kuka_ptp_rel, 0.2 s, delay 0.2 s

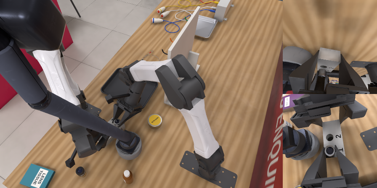R joints 70 33 94 62 51 76, 51 85 52, -64 11 -76, 17 99 0, 30. L joints 127 -4 131 64 113 117, -43 117 23, 41 -9 -91, 22 98 0, 60. Camera -232 -220 784, 50 31 -81, 48 -88 -4

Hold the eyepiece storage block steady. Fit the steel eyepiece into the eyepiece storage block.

R: PTP_REL {A1 0.07, A2 -0.42, A3 0.00, A4 0.16, A5 0.18, A6 0.20}
R: GRIP(18.1)
L: GRIP(49.7)
